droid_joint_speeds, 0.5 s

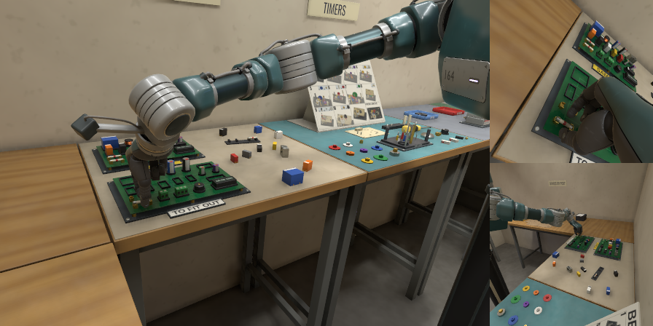R joints 71 -6 -86 52 36 -97 112, 641 76 885, 2 0 -100, 60 -80 1, 8, tips 15 31 124, 15 64 123, 6 44 73, -10 41 64, -21 39 58. Torso joints 732. Base. Camera 398 572 1178, 9 -92 -38, -99 -12 5

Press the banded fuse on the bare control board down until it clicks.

[0.01, 0.00, 0.02, 0.01, 0.01, -0.02, -0.02, 0.95, 0.000, 0.002, 0.000, 0.001, -0.009, 0.005, 0.000, 0.000, 0.002, 0.000, -0.002, 0.002, 0.000, 0.000, 0.000, 0.000, 0.000, 0.000, 0.000]
